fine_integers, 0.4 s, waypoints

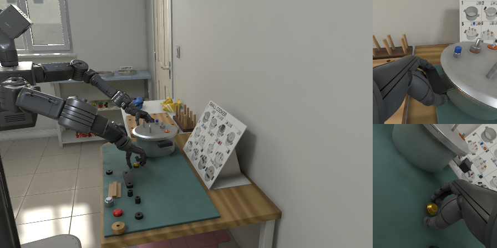R 481 -220 22, 0 0 -100, 98 18 0, 38, tips 12 14 104, 20 65 105, 5 64 105, -8 34 55, -18 32 50. L 611 53 91, 0 -64 -77, -100 -1 1, 60, tips 12 -11 104, 18 -83 105, 3 -84 105, -11 -77 102, -23 -79 90. Base. Camera 184 -1386 624, 40 86 -33, 91 -42 0
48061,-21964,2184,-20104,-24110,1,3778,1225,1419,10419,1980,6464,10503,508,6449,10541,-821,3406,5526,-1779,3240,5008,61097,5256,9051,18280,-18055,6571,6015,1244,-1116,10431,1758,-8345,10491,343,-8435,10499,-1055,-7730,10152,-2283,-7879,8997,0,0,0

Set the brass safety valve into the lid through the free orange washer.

48058,-21976,2215,-20115,-24117,30,2513,1233,2050,10423,1979,5821,10503,506,5631,10543,-822,3407,5540,-1732,3250,4940,61057,5234,9086,18267,-18065,6588,4594,1240,-1295,10454,1757,-7969,10589,343,-8460,10621,-1029,-7757,10138,-2274,-7885,8993,-2,-5,-1
